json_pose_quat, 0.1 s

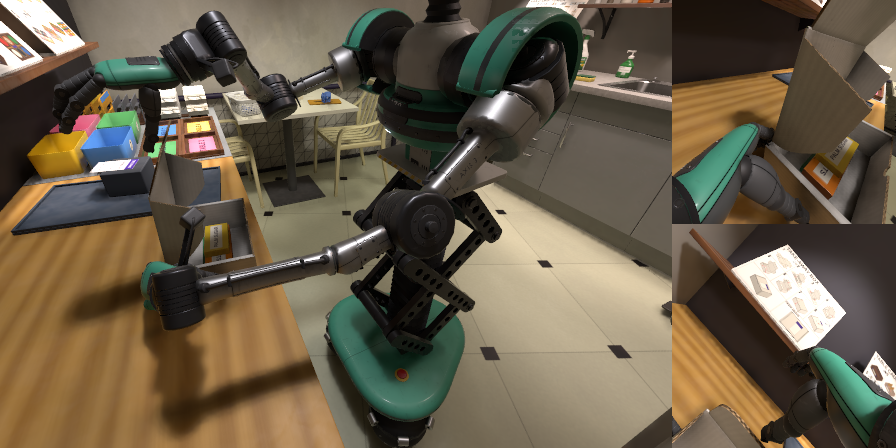R 643 -4 1135, 52 -9 -85, 85 17 50, 88, tips 15 -5 124, 21 98 126, 4 98 125, -12 99 122, -27 98 105. L 596 58 877, -42 -59 -69, -81 58 0, 96, tips 15 12 123, 21 -106 124, 4 -106 125, -13 -107 122, -28 -104 102. Base. Camera 545 564 1291, -37 -74 -57, -90 44 0
{"right": {"position": [0.643, -0.004, 1.135], "rotation": [0.237, 0.627, 0.729, 0.140], "gripper": 0.088, "thumb": [0.015, -0.005, 0.124], "index": [0.021, 0.098, 0.126], "middle": [0.004, 0.098, 0.125], "ring": [-0.012, 0.099, 0.122], "little": [-0.027, 0.098, 0.105]}, "left": {"position": [0.596, 0.058, 0.877], "rotation": [0.350, 0.420, -0.818, 0.180], "gripper": 0.096, "thumb": [0.015, 0.012, 0.123], "index": [0.021, -0.106, 0.124], "middle": [0.004, -0.106, 0.125], "ring": [-0.013, -0.107, 0.122], "little": [-0.028, -0.104, 0.102]}, "base": [0.000, 0.000, 0.000]}

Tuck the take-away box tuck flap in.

{"right": {"position": [0.621, 0.000, 1.121], "rotation": [0.232, 0.628, 0.730, 0.140], "little": [-0.027, 0.099, 0.106]}, "left": {"position": [0.595, 0.057, 0.878], "rotation": [0.351, 0.420, -0.817, 0.180]}}
